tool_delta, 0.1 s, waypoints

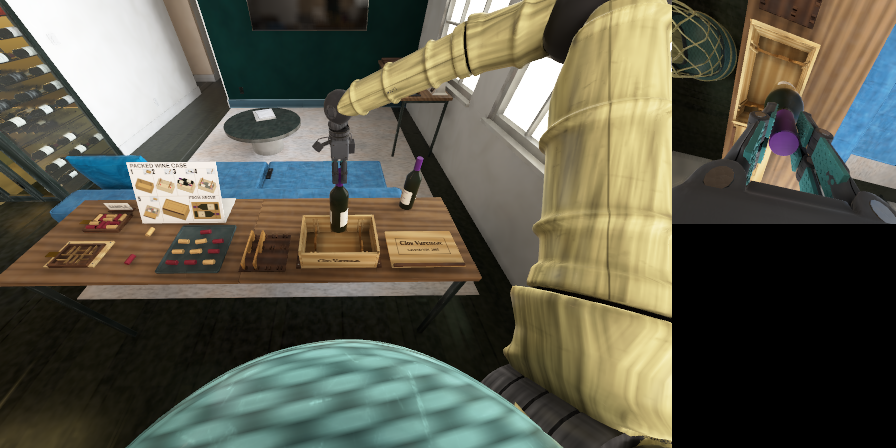R 12 468 671, 1 100 1, -3 -1 100, 27. Base. Head -10 47. Camera 842, 0 73 68, 100 0 0

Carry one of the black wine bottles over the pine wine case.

R501500520500501502473 B500500500 E500500
